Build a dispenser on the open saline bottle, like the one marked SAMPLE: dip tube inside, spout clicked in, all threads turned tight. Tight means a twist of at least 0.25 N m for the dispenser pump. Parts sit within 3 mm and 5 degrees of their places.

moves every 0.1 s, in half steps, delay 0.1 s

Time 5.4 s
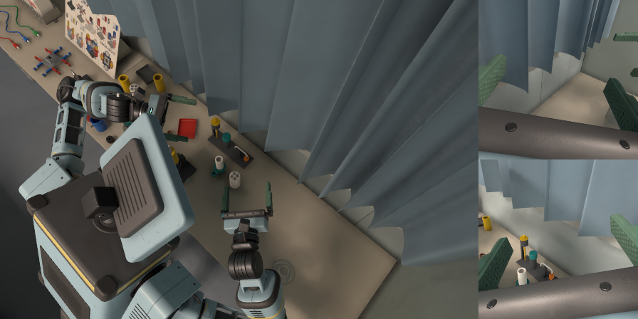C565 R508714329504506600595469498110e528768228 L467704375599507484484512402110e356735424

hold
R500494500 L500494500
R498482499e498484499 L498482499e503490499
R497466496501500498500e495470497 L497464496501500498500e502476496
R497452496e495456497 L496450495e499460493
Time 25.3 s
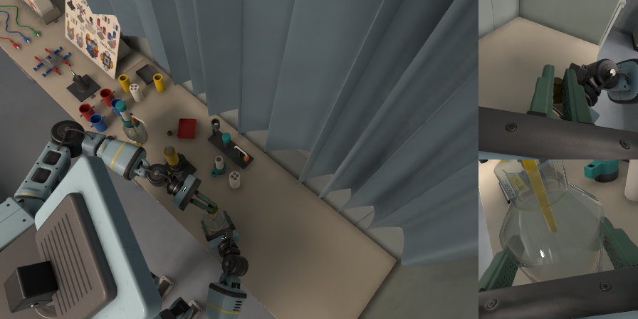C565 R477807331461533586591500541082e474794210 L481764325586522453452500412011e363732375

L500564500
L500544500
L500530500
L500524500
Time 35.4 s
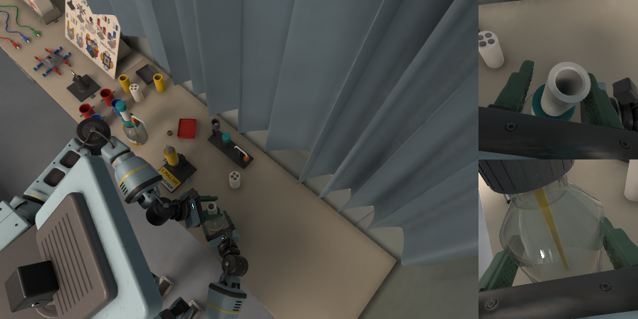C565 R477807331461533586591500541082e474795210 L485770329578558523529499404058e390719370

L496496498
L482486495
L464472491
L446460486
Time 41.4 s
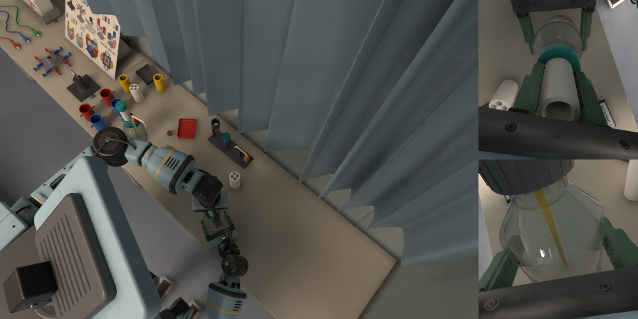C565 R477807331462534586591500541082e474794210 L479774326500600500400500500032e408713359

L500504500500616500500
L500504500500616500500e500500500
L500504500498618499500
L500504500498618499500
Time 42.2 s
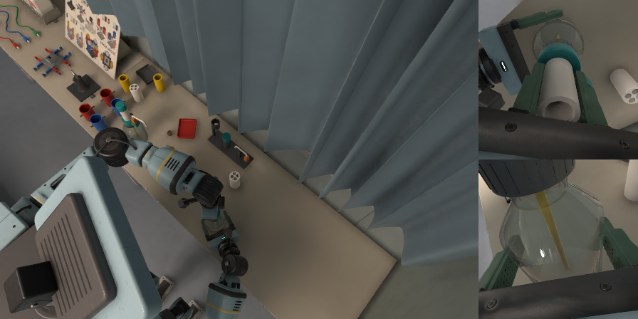C565 R477807331462534586591500541082e474794210 L479774326500600501516499599032e409713358

L499504502498616499500
R499504497 L499504502498616499500
L500504500498616499500e499502502
L499504502498616499500
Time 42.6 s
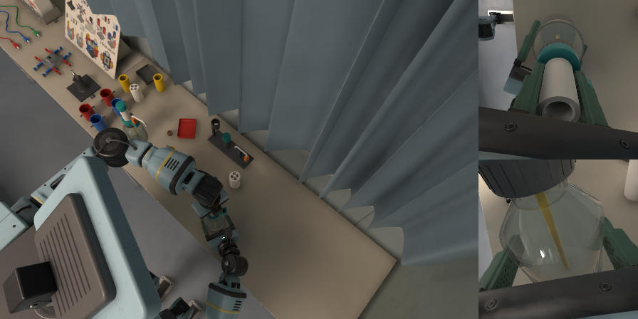C565 R477807331462534586591500541082e474794211 L479774326500600501586500551032e409714358

L500504500498616499500
L501504503498616499500e499502502
L501504503498616499500
L499504502498616499500
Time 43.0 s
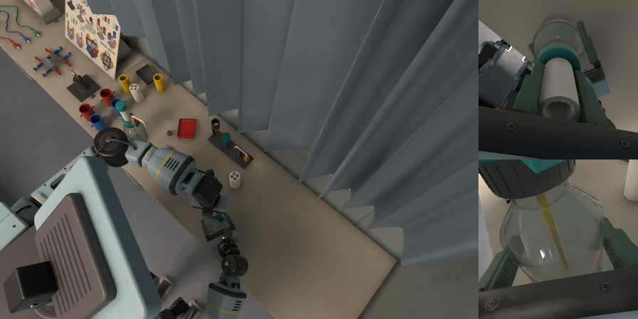C565 R477807331462534586591500541082e474794210 L479775326500600501595500468032e409714359

L500504500498616499500e499502502
L502504501498616499500
L502504501498616499500
L502504501498612499500e500502500
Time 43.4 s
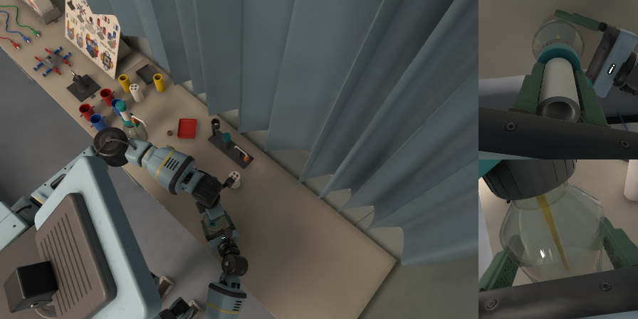C565 R477807331462534586591500541082e474794210 L479775326500600500536500407032e408714359

L500504500500594500500
L500504500500570500525
L502504501499540502500
hold
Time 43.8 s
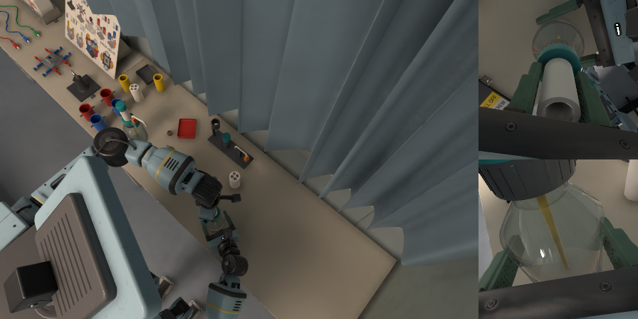C565 R477807331462534586591500541082e474794210 L479775326500600500475500403044e408714359

hold
L498500499500494500500
L498500499500472500500
L500500500500446500500
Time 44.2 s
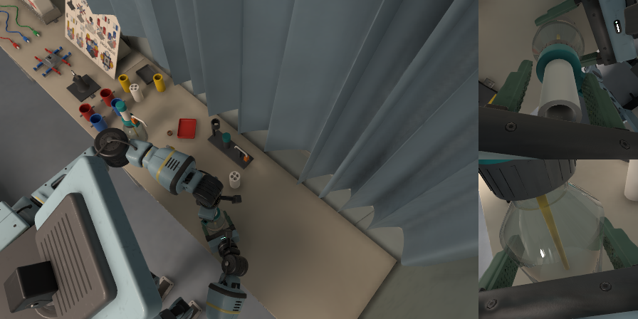C565 R477807331462534586591500541082e474794210 L479775326500600500476500403057e409715359

L502500501500418500500e499496502
L499500502500396500500
L500500500500386500500
L500500500500384500500e501498498
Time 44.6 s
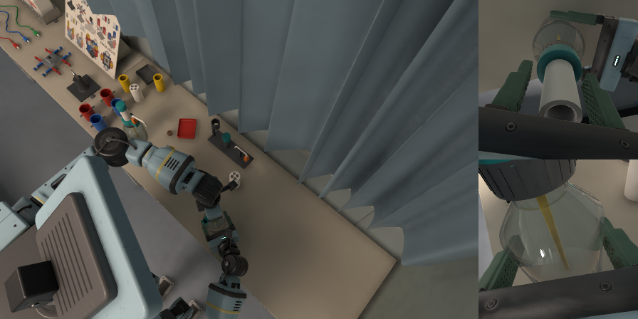C565 R477807331462534586591500541082e474795210 L479775326500600500540500408057e408714359

L500502500499386502500
L500500500499386502500
L500502500500384500500e501498498
L500500500502384501500
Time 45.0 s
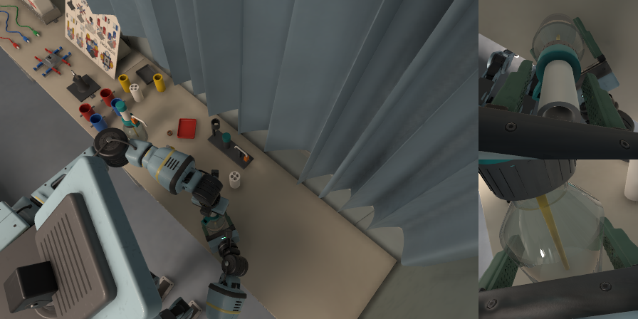C565 R477807331462534586591500541082e474794210 L479775326500600500596500471057e408715359

L500500500501384503500
L500502500499386502500e502500501
L500500500500386500500
R500504500 L500500500500384500500
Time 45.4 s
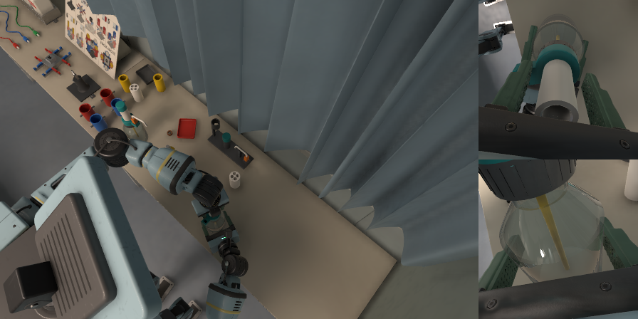C565 R477807331462534586591500541082e474794210 L479775326500600500584500554057e409714359

L500500500500384500500e501498498
L500500500500384500500
L502500501500386500500
L500502500499386502500e503498499
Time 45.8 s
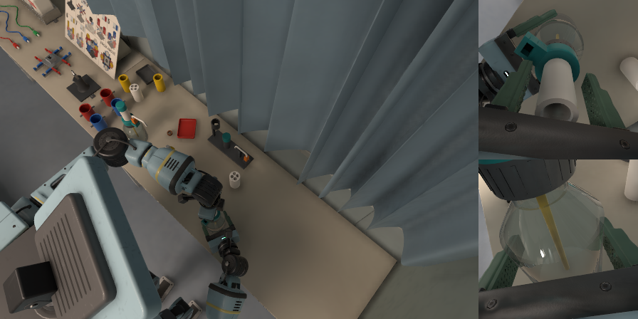C565 R477807331461534586591500541082e474794210 L479775326500600500514500599057e408714359

L500500500499384502500
L500500500500384500500
L499502502500384500500e500498500
L500500500499386502500
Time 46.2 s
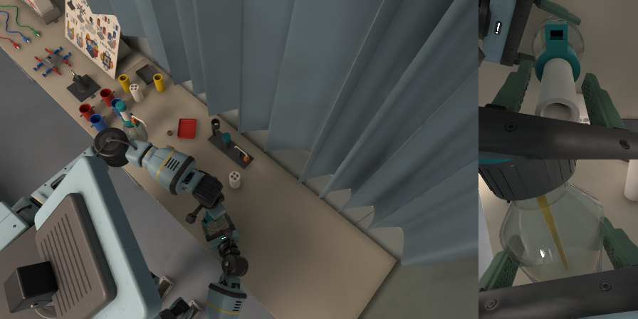C565 R477807331462534586591500541082e474794210 L479775326500600500433500575057e409714359

L502498501499386502500
L500502500500388500500
L500502500500406500500e499496502
L500500500500430500460
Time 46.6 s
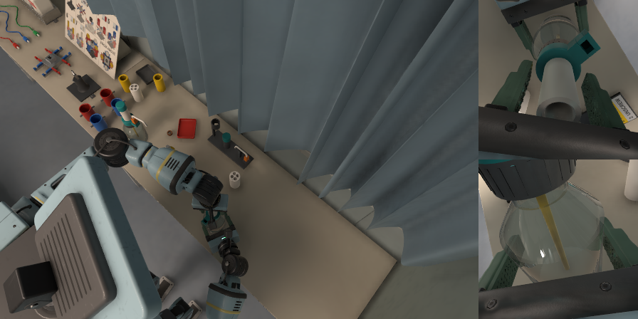C565 R477807331461534586591500541082e474794210 L479775326500600500400500501057e408714359

L502498501500462500460
L500500500500488500460
L500502500500498500465
hold
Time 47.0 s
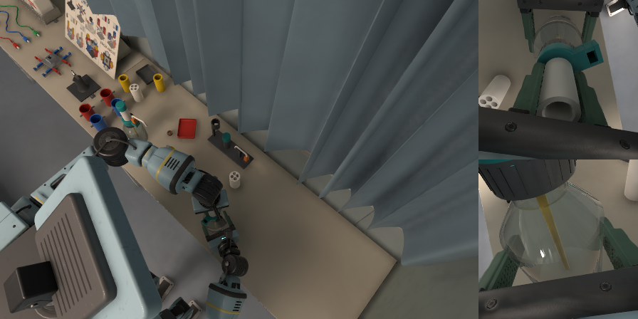C565 R477807331461534586591500541082e474794210 L479775326500600500403500477032e408714359

hold
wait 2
L500502500500526500500
L500502500500556500500
L500502500500584500500
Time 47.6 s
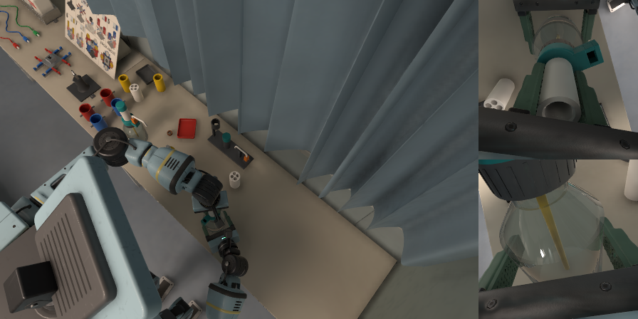C565 R477807331462534586591500541082e475794210 L479775326500600500401500490032e408714359

L500502500500606500500e501498498
L500502500500614500500
L499502502500616500500
L499502502500616500500e499500502
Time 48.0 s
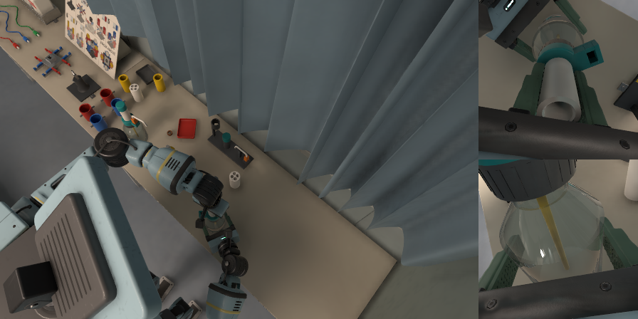C565 R477807331462534586591500541082e474794210 L479775326499600500422500562032e409714358

L499502502501614498500
L499502502501614498500
L499502502498616499500e497500501
L499502502498616499500
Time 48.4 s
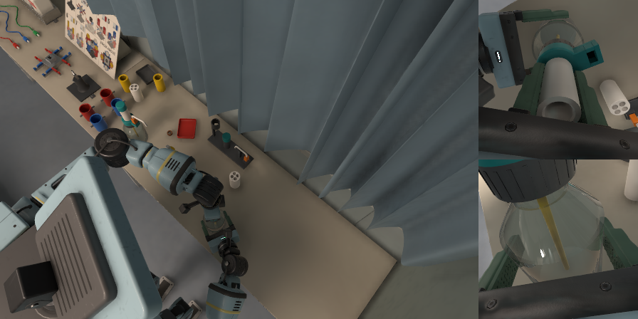C565 R477807331462534586591500541082e475794210 L479775326500600500497500600032e409714358

L499502502498616499500
L499502502498616499500e498500504
L499502502498614499500
L499502502498614499500
